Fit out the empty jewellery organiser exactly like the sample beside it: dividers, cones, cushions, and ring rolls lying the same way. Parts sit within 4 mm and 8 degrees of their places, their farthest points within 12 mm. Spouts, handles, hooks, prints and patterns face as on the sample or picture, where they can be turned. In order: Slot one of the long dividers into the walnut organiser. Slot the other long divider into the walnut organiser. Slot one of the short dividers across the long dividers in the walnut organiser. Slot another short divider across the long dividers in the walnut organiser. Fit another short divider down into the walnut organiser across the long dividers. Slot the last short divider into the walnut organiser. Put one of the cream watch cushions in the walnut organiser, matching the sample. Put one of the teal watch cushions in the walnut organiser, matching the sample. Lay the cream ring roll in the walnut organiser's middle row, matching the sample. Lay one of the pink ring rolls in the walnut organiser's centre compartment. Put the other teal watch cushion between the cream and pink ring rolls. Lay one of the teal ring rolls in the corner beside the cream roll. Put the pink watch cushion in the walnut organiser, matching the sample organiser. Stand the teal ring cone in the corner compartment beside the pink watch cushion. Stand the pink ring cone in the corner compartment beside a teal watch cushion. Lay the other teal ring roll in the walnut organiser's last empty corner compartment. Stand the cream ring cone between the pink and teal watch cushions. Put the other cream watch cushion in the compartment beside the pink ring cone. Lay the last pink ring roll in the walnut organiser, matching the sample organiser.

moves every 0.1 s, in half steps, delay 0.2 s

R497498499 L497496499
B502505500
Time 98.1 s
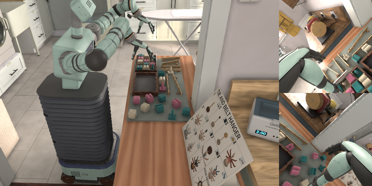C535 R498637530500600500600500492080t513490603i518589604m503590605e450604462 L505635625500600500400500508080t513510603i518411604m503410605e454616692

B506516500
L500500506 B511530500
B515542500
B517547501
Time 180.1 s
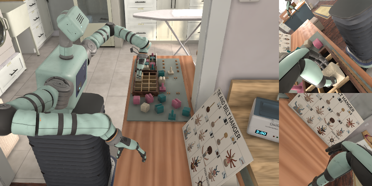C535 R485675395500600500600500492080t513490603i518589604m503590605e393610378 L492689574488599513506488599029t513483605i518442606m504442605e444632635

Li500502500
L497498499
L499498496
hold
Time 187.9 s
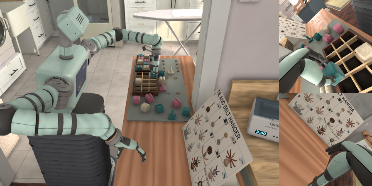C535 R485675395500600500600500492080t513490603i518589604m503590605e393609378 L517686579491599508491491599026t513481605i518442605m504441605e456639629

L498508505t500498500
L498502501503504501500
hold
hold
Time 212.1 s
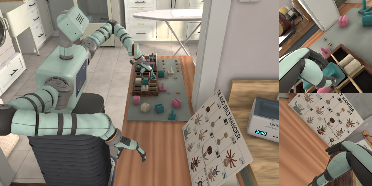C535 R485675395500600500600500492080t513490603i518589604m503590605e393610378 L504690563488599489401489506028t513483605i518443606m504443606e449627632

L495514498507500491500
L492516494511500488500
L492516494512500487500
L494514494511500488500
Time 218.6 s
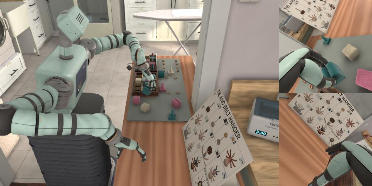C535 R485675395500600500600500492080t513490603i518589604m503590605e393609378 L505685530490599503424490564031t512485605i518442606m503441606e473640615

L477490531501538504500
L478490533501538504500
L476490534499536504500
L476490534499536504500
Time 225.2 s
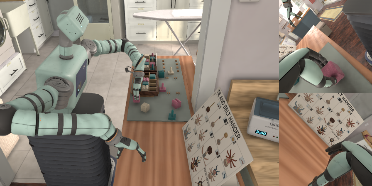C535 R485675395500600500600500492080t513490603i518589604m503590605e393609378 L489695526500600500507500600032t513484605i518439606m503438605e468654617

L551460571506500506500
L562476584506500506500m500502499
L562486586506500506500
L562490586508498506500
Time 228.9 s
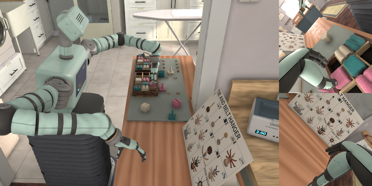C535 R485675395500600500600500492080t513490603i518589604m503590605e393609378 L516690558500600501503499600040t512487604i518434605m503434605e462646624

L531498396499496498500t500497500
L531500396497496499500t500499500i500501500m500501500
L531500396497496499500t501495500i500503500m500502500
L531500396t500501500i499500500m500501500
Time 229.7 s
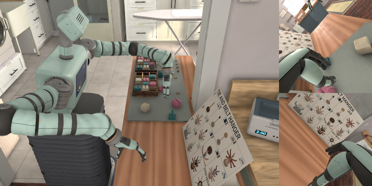C535 R485675395500600500600500492080t513490603i518589604m503590605e393609378 L530687514499600501499499600027t513481604i517441605m504441605e487650590

L520506431
L513512459497496497500
L505514483
L501510496
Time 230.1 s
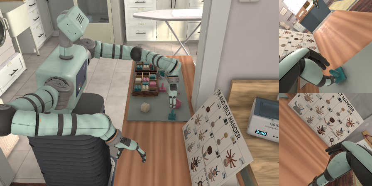C535 R485675395500600500600500492080t513490603i518589604m503590605e393609378 L536688492499600501497499600027t513481605i518441605m503440605e491649570

hold
L499498503500498500500
L497496503
hold
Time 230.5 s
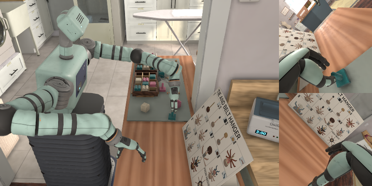C535 R485675395500600500600500492080t513490603i518589604m503590605e393609378 L537690489500600500495500600028t513481604i518441605m503440605e491651568

hold
L499504503
L499512503
L499520503
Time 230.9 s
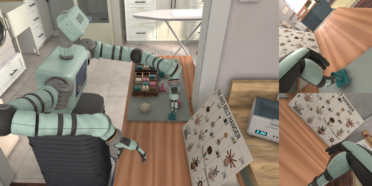C535 R485675395500600500600500492080t513490603i518589604m503590605e393609378 L537690489500600500494500600028t513481604i518441605m503440605e491651568

L499524504t500497500i500502500m500503500
L499520504t500495500i500504500m500505500
L499512503t500495500i500504500m500505500
Lt500495500i500505500m500505500
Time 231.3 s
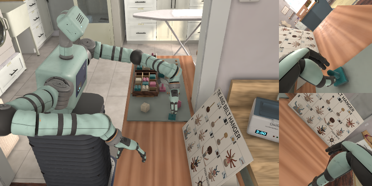C535 R485675395500600500600500492080t513490603i518589604m503590605e393609378 L538695490500600500494500600027t513481604i518441605m503441605e490653567

Lt500496500i500505500m500505500
Lt500496500i500505500m500505500
L497494503t500496500i500505500m500505500
L497484503t500496500i500505500m500505500
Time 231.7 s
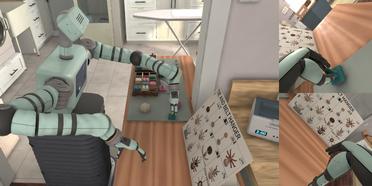C535 R485675395500600500600500492080t513490603i518589604m503590605e393609378 L538697490500600500494500600015t513475604i518446605m504447605e490655567

L494472508501498502500m500505500
L485462531503496503500t500501500i500500499m500506500
L476456557505496502500t500496499i500503499m500501499
L467466582503496503500t501491497i500505498m500501498
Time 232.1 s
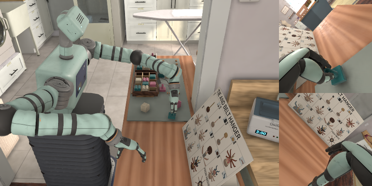C535 R485675395500600500600500492080t513490603i518589604m503590605e393609378 L537694490499600500494499600009t513473605i518450606m503452606e490653568

L461480594504494505500t501486496i499508498m500501498e482484593
L461486599506494504500
L461486599506496504500m500503499
L459486599505496507500i500508497
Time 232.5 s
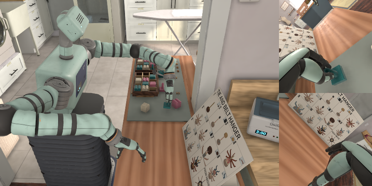C535 R485675395500600500600500492080t513490603i518589604m503590605e393609378 L531688506498600504490496599007t513472604i518451605m503453605e488649586

L459486599505496507500t501490497i500509497
L460488601506494504500m501504498
L460490597506494504500
L466492584505496507500
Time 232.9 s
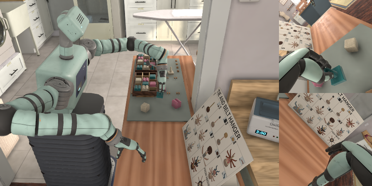C535 R485675395500600500600500492080t513490603i518589604m503590605e393610378 L523685528495600507486492599006t513471604i518451606m503453605e480645606

L473498567505496507500
L483506542506494504500
L490512520506494504500
L496508508
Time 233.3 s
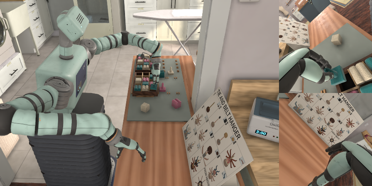C535 R485675395500600500600500492080t513490603i518589604m503590605e393610378 L516684546491599510482488598006t513471605i518451606m504453605e469641619

hold
hold
hold
L499502496500494500500
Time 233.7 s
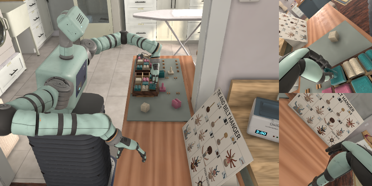C535 R485675395500600500600500492080t513490603i518589604m503590605e393610378 L515686549489599512480486597006t513471605i518451606m504453605e468641620

L500508494500488500500
L501510496500492500500
L501510497
L498512501497498497500
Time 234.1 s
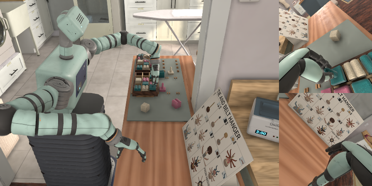C535 R485675395500600500600500492080t513490603i518589604m503590605e393610378 L515688548488599512475485596006t513471605i518451606m504453605e468642620

L494514506491498493500
L491516510487500488500
L491516510486500486500
L493514509490500489500
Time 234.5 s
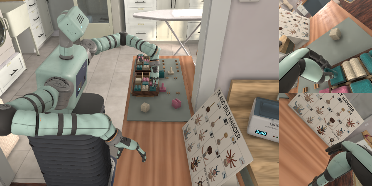C535 R485675395500600500600500492080t513490603i518589604m503590605e393610378 L515691548492599507473491596006t513471605i518452606m504453605e466644622

L494510506491500493500t501492497i499506497m500502499
L497506503t500497499i500502499m500501499
L498502501t500501500i500499500m500499500
Lt500501500i500498500m500498500
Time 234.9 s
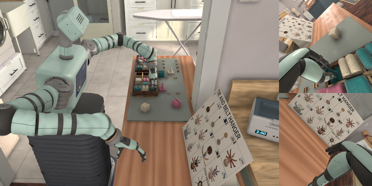C535 R485675395500600500600500492080t513490603i518589604m503590605e393610378 L514694550499600500473500596007t513472604i518452605m504453605e461647626

Lt500501500i500498500m500498500
Lt500502500i500497500m500497500
Lt500505500i500494500m500493500
L498498501t500506500i500493500m500492500
Lt500504500
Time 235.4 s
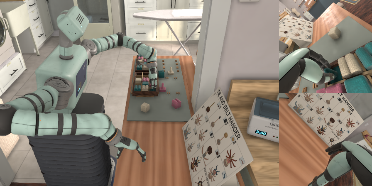C535 R485675395500600500600500492080t513490603i518589604m503590605e393610378 L514695550499600500473500596011t512474605i518449605m504451605e460647626

hold
L496490501499500498500
L496478501
L501458502500502500500t500502500i500498500m500498500
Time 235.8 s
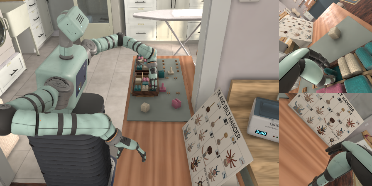C535 R485675395500600500600500492080t513490603i518589604m503590605e393610378 L514695549499600500473500596023t512479605i518442605m504443605e460647626

L506438504
L529450515500502500500
L558482532500504500500
L567508538500504500500
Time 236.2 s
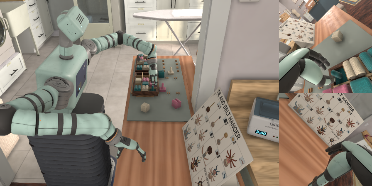C535 R485675395500600500600500492080t513490603i518589604m503590605e393610378 L514686550500600500474500597026t512480605i518441605m504441605e461643626

L558522532499504498500
L537524521501504497500
L517520511501504497500
L503512503
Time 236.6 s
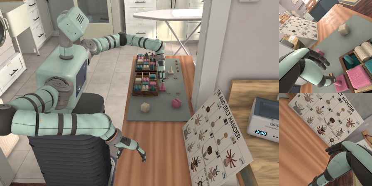C535 R485675395500600500600500492080t513490603i518589604m503590605e393610378 L526686556499600499477501597027t512481605i518440605m504441605e465646622

L498504501
hold
hold
L498504501
